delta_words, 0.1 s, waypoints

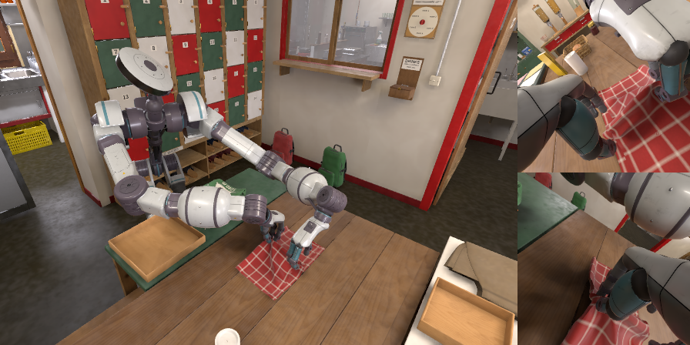R 65 821 881, 1 100 1, 71 -2 70, 0, tips 21 44 153, 29 62 154, 6 59 154. L 170 826 783, -4 100 -2, 69 4 72, 59, tips 21 -18 153, 30 -97 155, 5 -98 154. Base. Camera 902, 1 51 86, 100 -2 0

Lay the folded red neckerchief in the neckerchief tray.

R tipaway 1 tipright 1t502517495i500488495m501497499 L left 1 down 8 away 1 cw 1 close 1t500500500i500500500m500500500 B500500500
